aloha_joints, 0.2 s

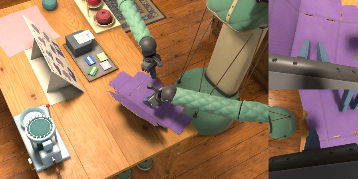R joints 51 35 -73 113 68 -80 -31, 619 0 59, -7 30 -95, 98 22 0, 0. L joints 61 46 -88 104 80 -42 -25, 724 80 18, 13 -58 -80, -98 -21 -1, 23. Torso joints 763. Base. Camera 1531 852 1641, -40 -43 -81, -79 61 6
[1.071, 0.801, -1.544, 1.817, 1.392, -0.730, -0.440, 0.21, 0.892, 0.616, -1.266, 1.978, 1.180, -1.401, -0.545, 0.00, 0.763, 0.000, 0.000, 0.000]

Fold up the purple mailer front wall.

[1.064, 0.794, -1.552, 1.808, 1.393, -0.734, -0.441, 0.22, 0.883, 0.633, -1.267, 2.004, 1.178, -1.401, -0.537, 0.00, 0.763, 0.000, 0.000, 0.001]
